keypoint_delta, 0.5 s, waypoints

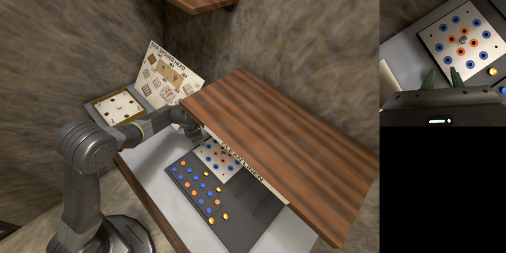R 131 740 487, 46 89 9, 20 0 -98, 38. Base. Camera 803, 8 79 60, 100 -10 0

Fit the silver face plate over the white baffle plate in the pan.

R611496451495503498493504498 B500500500
